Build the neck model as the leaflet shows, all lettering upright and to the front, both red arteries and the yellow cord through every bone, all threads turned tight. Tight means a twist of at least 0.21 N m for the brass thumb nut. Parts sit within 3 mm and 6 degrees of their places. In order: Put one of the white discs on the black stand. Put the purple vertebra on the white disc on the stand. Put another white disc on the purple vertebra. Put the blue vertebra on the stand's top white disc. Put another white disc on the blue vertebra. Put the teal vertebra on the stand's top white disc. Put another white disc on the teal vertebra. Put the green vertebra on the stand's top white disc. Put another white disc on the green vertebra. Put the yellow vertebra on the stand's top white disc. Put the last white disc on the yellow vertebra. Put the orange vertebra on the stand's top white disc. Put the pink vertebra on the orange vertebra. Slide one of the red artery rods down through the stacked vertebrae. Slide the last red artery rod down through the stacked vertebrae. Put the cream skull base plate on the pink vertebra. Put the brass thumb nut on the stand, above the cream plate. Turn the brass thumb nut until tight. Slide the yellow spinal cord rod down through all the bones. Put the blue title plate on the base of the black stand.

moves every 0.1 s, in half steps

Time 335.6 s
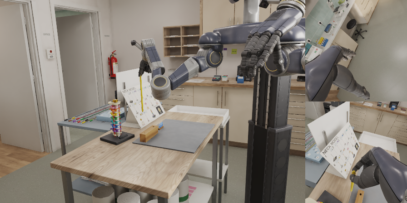C513 R476543621455587522544500590001t515534624i516556626m506544565r490542557l478541552e505549529 L563519393500600500592500540096t515512623i521394624m504394625r487393622l472396602e644519393

R437434512
R436434510
R435436508
R432440505
R428444497
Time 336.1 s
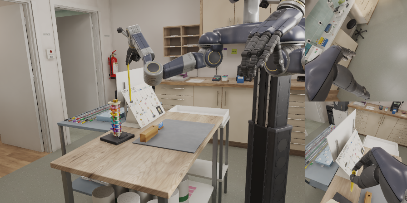C513 R460527623455587522544500590001t515534624i516556626m506544565r490542557l478541552e497533536 L563519393500600500592500540096t515512623i521394624m504394625r487393622l472396602e644519393

R425450489
R425464476
R428482466e495466506
R440500460e498478496
R457514458
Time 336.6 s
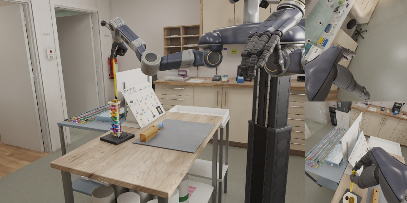C513 R438518616455587522544500590001t515534624i516556626m506544565r490542557l478541552e495522540 L563519393500600500592500540096t515512623i521394624m504394625r487393622l472396602e644519393

R473518466
R486516476
R496508489
hold
hold
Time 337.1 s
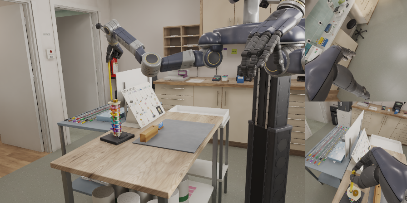C513 R433521610455587522544500590001t515534624i516556626m506544565r490542557l478541552e496524538 L563519393500600500592500540096t515512623i521394624m504394625r487393622l472396602e644519393

hold
hold
hold
hold
R501508508
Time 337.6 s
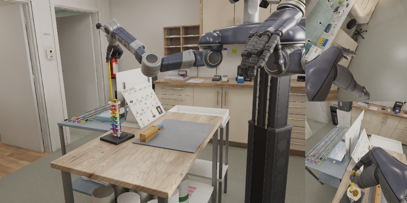C513 R433521610455587522544500590001t515534624i516556626m506544565r490542557l478541552e496524538 L563519393500600500592500540096t515512623i521394624m504394625r487393622l472396602e644519393

R502518514
R501522511
R502522504
R503526500
R505530497502500501500
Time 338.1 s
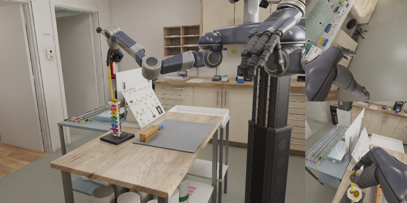C513 R433527612455587522544500590001t515534624i516556626m506544565r490542557l478541552e496528538 L563519393500600500592500540096t515512623i521394624m504394625r487393622l472396602e644519393

R505532497
R505528497502500501500
R504516498502500501500
hold
hold
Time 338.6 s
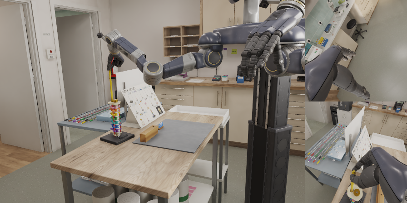C513 R434533611454586523544499590001t515534624i516556626m506544565r490542557l478541552e498534536 L563519393500600500592500540096t515512623i521394624m504394625r487393622l472396602e644519393

hold
hold
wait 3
R503522502
R503546502e510528490
R502560501e511532489
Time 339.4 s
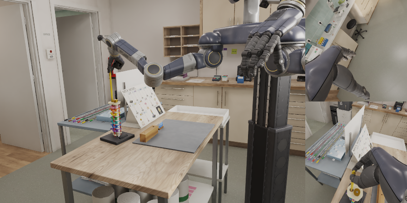C513 R434536611454586523544499590001t515534624i516556626m506544565r490542557l478541552e499537535 L563519393500600500592500540096t515512623i521394624m504394625r487393622l472396602e644519393

R502564501
R502568501
R503566502
R503566502
R502566501
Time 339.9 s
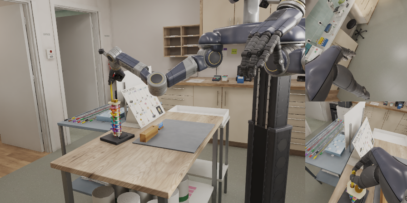C513 R434554611454586523544499590001t515534624i516556626m506544565r490542557l478541552e503548534 L563519393500600500592500540096t515512623i521394624m504394625r487393622l472396602e644519393

R502566501
R503566500
R504562501e515526497
R503556502
R502542501
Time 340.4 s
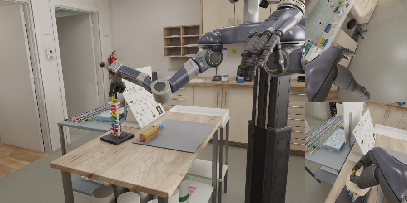C513 R434574611454586523544499590001t515534624i516556626m506544565r490542557l478541552e508557533 L563519393500600500592500540096t515512623i521394624m504394625r487393622l472396602e644519393

R502530501
R502516501
hold
R503498502
hold
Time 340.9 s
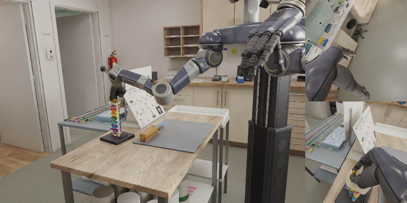C513 R434578611454586523544499590001t515534624i516556626m506544565r490542557l478541552e509559534 L563519393500600500592500540096t515512623i521394624m504394625r487393622l472396602e644519393

Rt501506498i501495498
Rt500502500i500498500
Rt500499500i500501500
Rt500498500i500502500
Rt500497500i500503500
Rt500496500i499504500
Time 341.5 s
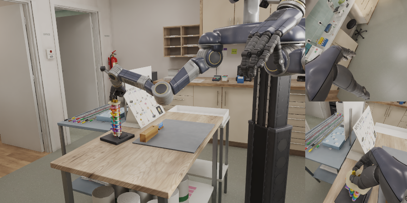C513 R434578611454586523544499590004t515532624i516558626m506544565r490542557l478541552e509559534 L563519393500600500592500540096t515512623i521394624m504394625r487393622l472396602e644519393

Rt500495500i499508500m500500504r500499504l500500502
Rt500497500i499506499m500500505l500499503
Rm500500503
Rm500500502r500500502
Rm500500502r500500502l500500502
Rm500501503
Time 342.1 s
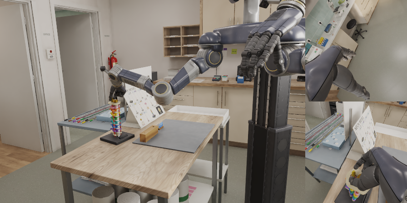C513 R434578611454586523544499590011t515528624i515565625m506544569r490541562l478540555e509559534 L563519393500600500592500540096t515512623i521394624m504394625r487393622l472396602e644519393

Rm500500502r499500502
Rm500500502r499500502l500500502
Rm500500502
R502496501t500499500i500501500r500500502
R505474504500498500500m500500502r500499501l501500501
R514458508502494501500
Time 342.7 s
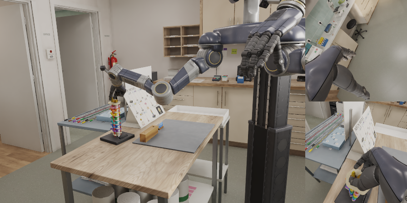C513 R434576611454586523543499590013t515527624i515566625m507544573r490541565l478540559e508558534 L563519393500600500592500540096t515512623i521394624m504394625r487393622l472396602e644519393

R543476523501478506500r500499501
R572504541501460508500l500499501
R587522551501452511500
R589536552503452512500e548556504
R586546552503454512500e544554522
